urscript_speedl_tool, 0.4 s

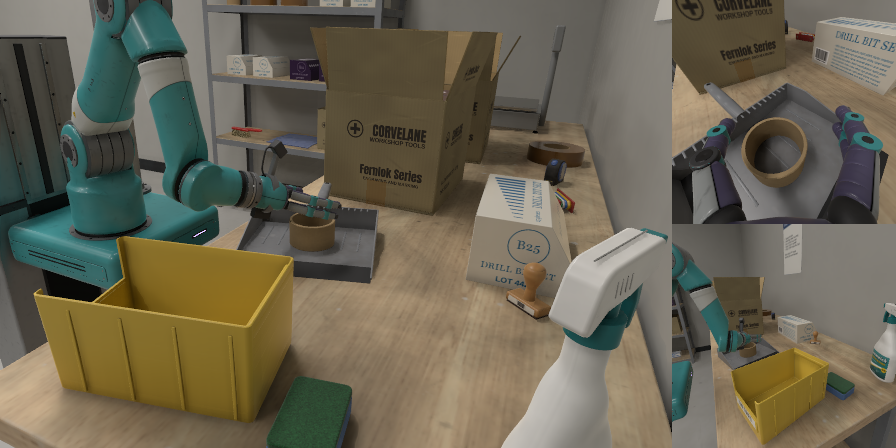R -31 289 791, 77 31 56, 59 0 -81, 102, tips 0 -58 122, 10 58 123, -10 58 123. Camera 384, 1 39 92, 100 -3 0

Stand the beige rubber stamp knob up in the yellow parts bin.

speedl(in_tool([0.026, 0.087, 0.015, -0.19, 0.00, 0.06]), a=5)
rq_move(54)
set_thumb([0.000, 0.030, 0.000])
set_index([0.000, -0.028, 0.000])
set_middle([0.000, -0.030, 0.000])
